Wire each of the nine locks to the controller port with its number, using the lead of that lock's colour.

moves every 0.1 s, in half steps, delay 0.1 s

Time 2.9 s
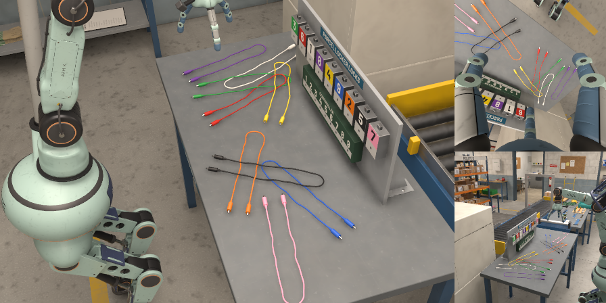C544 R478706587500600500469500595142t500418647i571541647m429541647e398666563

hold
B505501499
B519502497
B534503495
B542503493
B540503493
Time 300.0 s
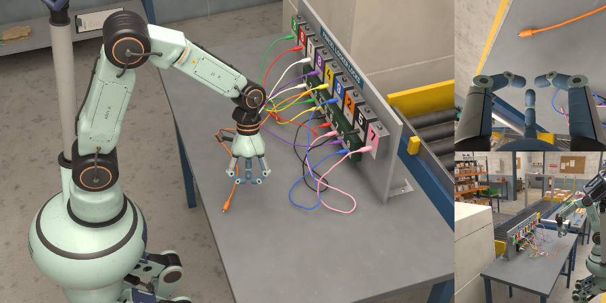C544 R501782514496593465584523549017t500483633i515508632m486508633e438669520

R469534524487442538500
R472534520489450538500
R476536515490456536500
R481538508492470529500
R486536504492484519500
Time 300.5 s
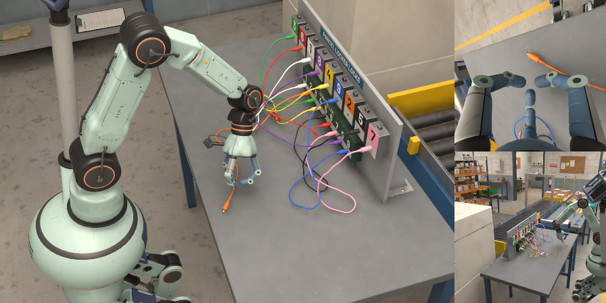C544 R492792519485584449533553578017t500483633i515508632m486508633e449676529

R494524501495494511500
hold
hold
hold
R484516488
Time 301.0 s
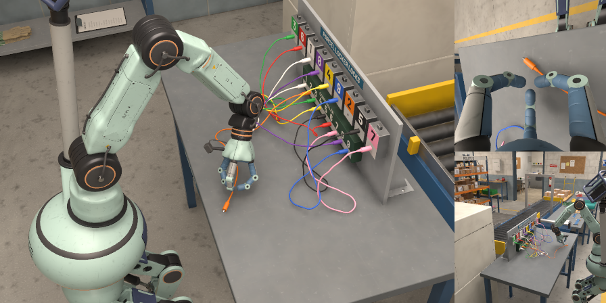C544 R491796519481582445526558577017t500483633i515508632m486508633e452678531

R473532477502500500500
R475534477
R484530482
R491524489
R495516495
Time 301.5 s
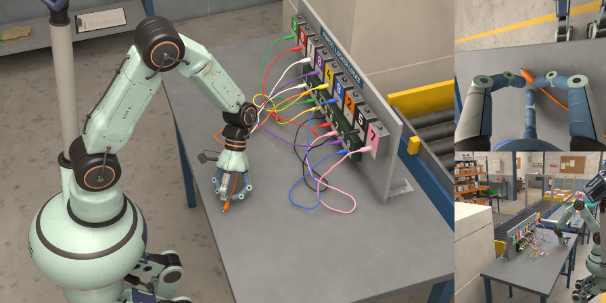C544 R486803515481582446526557578017t500483633i515508632m486508633e454679530

R498510498500500498500
R498508498
hold
hold
Rt500505500i496499501m505498500
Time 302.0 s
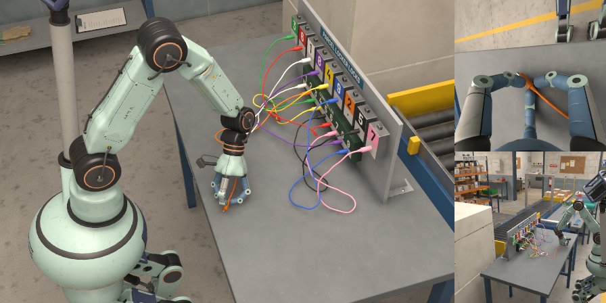C544 R485805514482582446527557578017t500483633i514507632m485508633e455680530

hold
Rt500502500i496499500m505498500
R500504500t500499500i495498500m500500499
Ri495497500
hold
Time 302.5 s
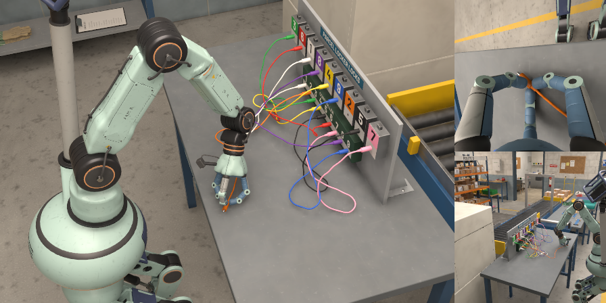C544 R485805514482582446527557578011t500485632i509505633m487507633e455680530

Rt500503499i497498497m505498498
Rt500504498i496498496m507498497
hold
hold
Rm504498498
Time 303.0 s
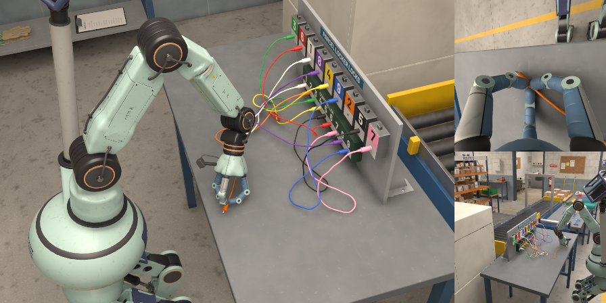C544 R485805514482582446527557578007t500487631i508504632m489506632e455680530

R502484500504496498500i496499497
R506454503509488493500
R517430510517474488500t500502500i495498497m505498497
R533422518521454487500i494497496m506498496
R545428524519440490500t500503499i493497495m507497496
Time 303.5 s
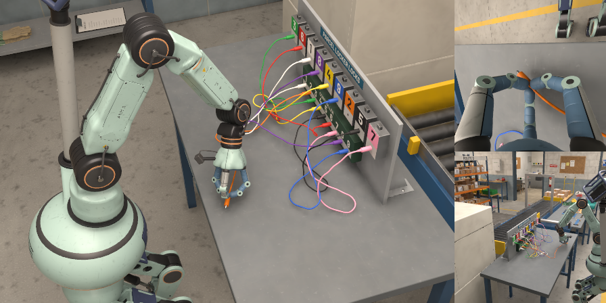C544 R487797515492587450521550584005t500488631i508504632m490505632e445673526

R554436529515434490500m508497495
R561444533509432491500t500504499i492496494m509496495
R563452534503432492500t500503499i491496493m509496494
R565458536497432492500t500503499i489496493m510496494
R567460536493432491500t500504498i488496492m511496492
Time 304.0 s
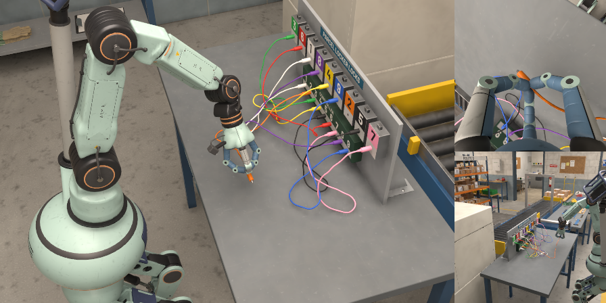C544 R503780524525591467471540587002t500492630i508503632m490503632e428665520

R569464537489432489500i488495491m512495492
R571466537485434490500t500505497i487495490m513495491
R571470537481434490500i486494489m513495490
R573472537478434489500t500506497i485494489m514494490
R576472539474436487500t500506496i484493488m515494488
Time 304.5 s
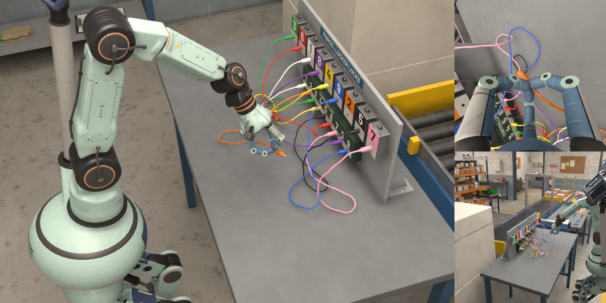C544 R523771534549585479430552549002t500492630i508503633m491503633e428665520

R576474539472440485500t500507496i484493487
R580476540468440484500t500508495i483492486m516493487
R582476540464440484500i482492485m517493486
R582478540464446484500m517492486
R579482536466452484500t500508495
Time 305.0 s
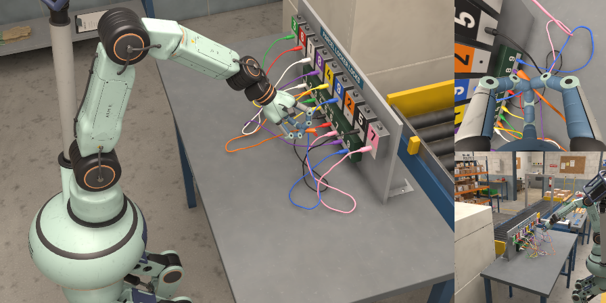C544 R545763545567574490426566488001t500493630i508503633m491503633e436669523

R568488530474464487500
R557492521487480490500
R538496513495492493500
R517498506t500507496i483492487m516493488
Rt500506497i485493489m514494489
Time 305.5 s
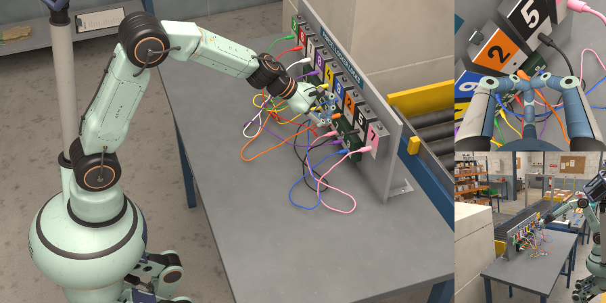C544 R562760552576565496440567456001t500493630i508503633m491503633e446674527

Rt500505497i485494489m513495490
R500500500500500500500t500506497
hold
hold
Rm514494489
Rt500506496
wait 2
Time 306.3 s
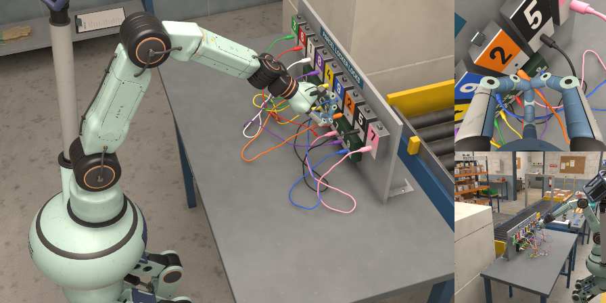C544 R562760552576565496440567456001t500493631i508503634m491503634e446674527

hold
hold
hold
hold
hold
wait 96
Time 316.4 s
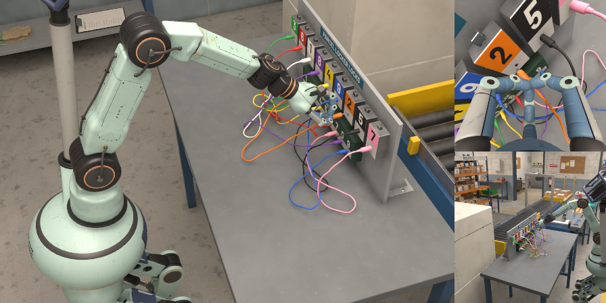C544 R562760552576565496440567456001t500493631i508503634m491503634e446674527

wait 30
R504500499498502502500
R508502497499502504500
R508504499499502504500
R508504501499502504500
R506502501500502502500
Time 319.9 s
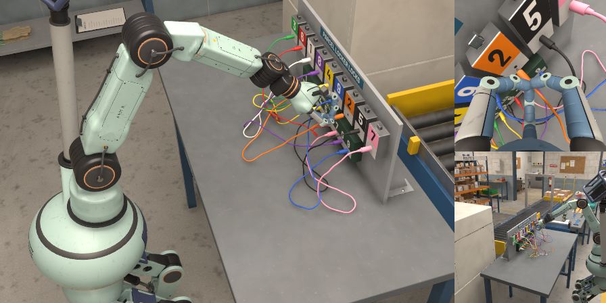C544 R563760552574567494438565456001t500493631i508503634m491503634e447675527

R506500501
R508498501
R512500502
R515500504
R517500506i484492488m515493488
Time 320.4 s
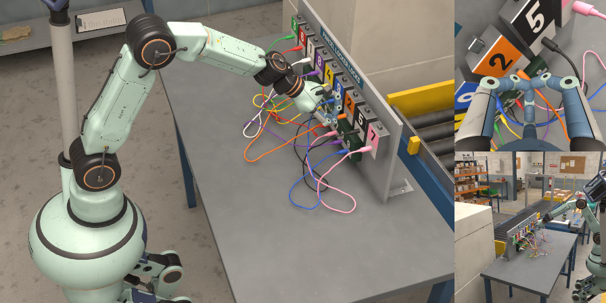C544 R566760552574567494437564456001t500493630i508503634m491504634e450676528

R521500507t500507495i483491486m516492487
R525500507t500508494i481490484m518491485
R523502507i481490483m518491484
R525502507500500498500
hold
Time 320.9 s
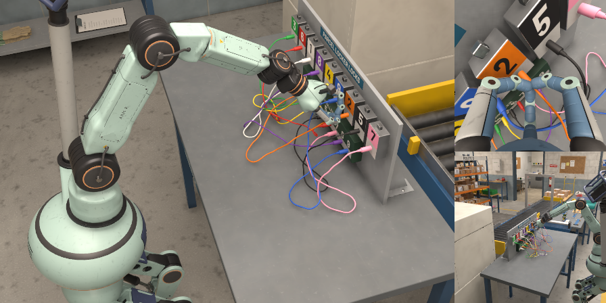C544 R567760553573568493437564456001t500495630i508505634m491505634e451677529

Ri481488484
hold
hold
R510502501500498502500t500505496i482488486m517489487
R500502498t500499500i491493493m509494493
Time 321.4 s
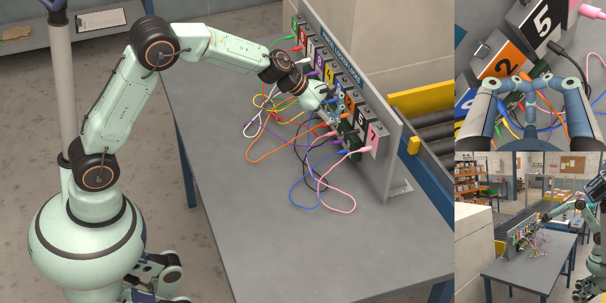C544 R568760553574567493437564456001t500496629i508506633m491506633e452678529

R498502498t500491502i502500498m499500498
R500496498t500489503i506503499m495503499
R496488499t500490503i507505500m495504500
R489480495500500498500i505504501m495504501
R481470494499500496500i502501500m498501500
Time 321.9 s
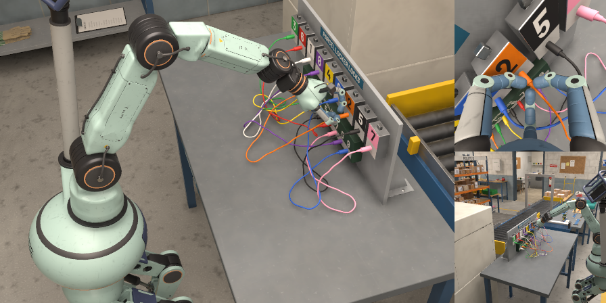C544 R567759553573568494437564456015t500484632i513508632m487508632e450676528

R473464491501500496500t500495500i505503500m495503500
R464466488t500486500i512507500m489506500
R454470486
R439468484500498500500t500492500
R429462479
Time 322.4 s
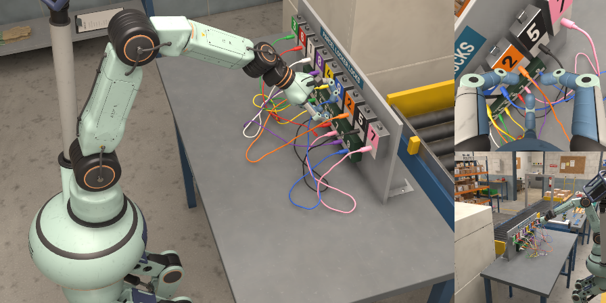C544 R557750550575566494439566457041t500471633i524514633m476514633e440670525

R429464479
R437468480502500498500
R452476484
R464482488
R481490494500500500500
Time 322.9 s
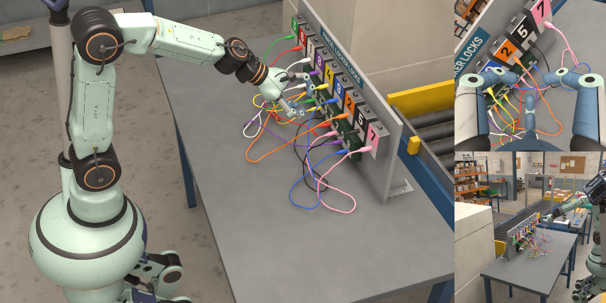C544 R541741545576564496441568457044t500470633i526515633m474515633e422664517

hold
hold
hold
hold
hold
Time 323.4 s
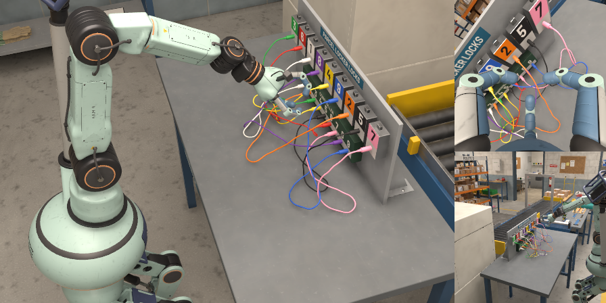C544 R539740544576564496440568456044t500470633i526515633m474515633e419663516

hold
hold
hold
hold
hold
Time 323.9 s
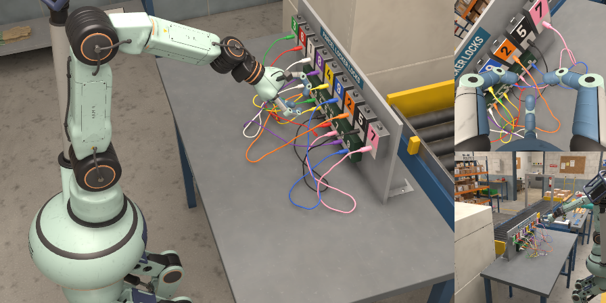C544 R539740544576565496440568456044t500470633i526515633m474515633e419663516

done
